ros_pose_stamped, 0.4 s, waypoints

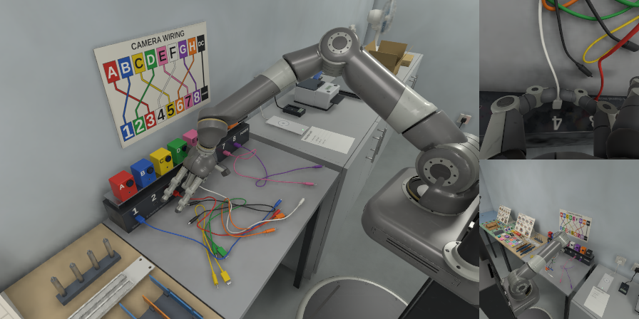R 656 346 881, 24 16 -96, -30 95 9, 2, tips 0 -16 158, 30 124 157, 0 9 160, -30 125 157. Base. Camera 1 725 1558, 59 -54 -60, -67 -75 1
pose: {position: {x: 0.6557, y: 0.3457, z: 0.8807}, orientation: {x: -0.147, y: 0.978, z: 0.064, w: 0.130}}
gripper: {position: 0.0018}
thumb: {thumb_x: 0.0000, thumb_y: -0.0157, thumb_z: 0.1579}
index: {index_x: 0.0303, index_y: 0.1245, index_z: 0.1570}
middle: {middle_x: 0.0000, middle_y: 0.0095, middle_z: 0.1599}
ring: {ring_x: -0.0303, ring_y: 0.1246, ring_z: 0.1571}
base: {forward: 0.0000, left: 0.0000, turn_left: 0.000}

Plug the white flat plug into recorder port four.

pose: {position: {x: 0.6665, y: 0.3520, z: 0.8831}, orientation: {x: -0.159, y: 0.976, z: 0.068, w: 0.131}}
gripper: {position: 0.0000}
thumb: {thumb_x: 0.0000, thumb_y: 0.0023, thumb_z: 0.1469}
index: {index_x: 0.0303, index_y: 0.1114, index_z: 0.1674}
middle: {middle_x: 0.0000, middle_y: -0.0175, middle_z: 0.1409}
ring: {ring_x: -0.0303, ring_y: 0.1121, ring_z: 0.1670}
base: {forward: 0.0001, left: 0.0000, turn_left: 0.000}
